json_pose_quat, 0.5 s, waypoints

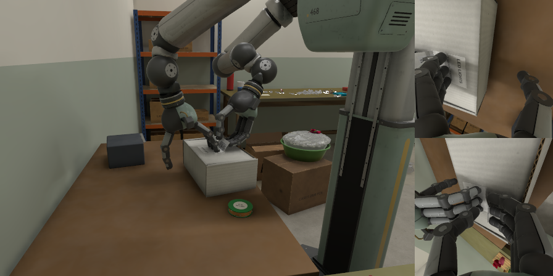R 413 -35 115, 60 20 -77, -79 -2 -62, 15, tips 0 -16 145, 23 15 147, 0 16 146, -23 15 146. L 514 -31 79, -30 -1 -96, 96 2 -30, 116, tips 0 67 145, 23 -66 147, 0 -66 147, -23 -66 147. Base. Camera 693 623 340, -31 -90 -30, -95 33 1
{"right": {"position": [0.413, -0.035, 0.115], "rotation": [0.292, -0.694, 0.637, -0.165], "gripper": 0.015, "thumb": [0.000, -0.016, 0.145], "index": [0.023, 0.015, 0.147], "middle": [0.000, 0.016, 0.146], "ring": [-0.023, 0.015, 0.146]}, "left": {"position": [0.514, -0.031, 0.079], "rotation": [0.102, -0.693, -0.705, 0.110], "gripper": 0.116, "thumb": [0.000, 0.067, 0.145], "index": [0.023, -0.066, 0.147], "middle": [0.000, -0.066, 0.147], "ring": [-0.023, -0.066, 0.147]}, "base": [0.000, 0.000, 0.000]}

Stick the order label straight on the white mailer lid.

{"right": {"position": [0.412, -0.034, 0.124], "rotation": [0.321, -0.688, 0.621, -0.192], "gripper": 0.002, "thumb": [0.000, -0.017, 0.145], "index": [0.023, 0.014, 0.146], "middle": [0.000, 0.012, 0.145], "ring": [-0.023, 0.014, 0.147]}, "left": {"position": [0.516, -0.031, 0.072], "rotation": [0.091, -0.695, -0.707, 0.097], "gripper": 0.100, "index": [0.023, -0.057, 0.149], "middle": [0.000, -0.057, 0.149], "ring": [-0.023, -0.059, 0.149]}}
